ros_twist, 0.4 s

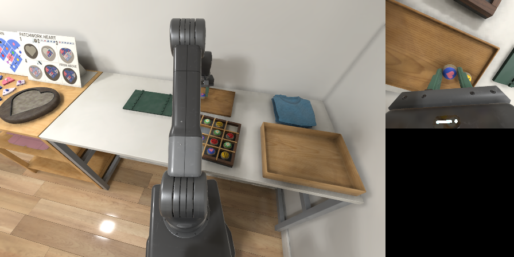R 696 -143 866, 0 0 -100, -9 100 0, 38. Base. Camera -90 -8 1513, 63 -6 -77, -10 -100 0

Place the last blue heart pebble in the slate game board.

twist: {linear: {x: -0.183, y: -0.087, z: 0.062}, angular: {x: 0.00, y: 0.02, z: -0.41}}
gripper: {position: 0.035}
cmd_vel: {linear: {x: 0.000, y: 0.000}, angular: {z: 0.000}}
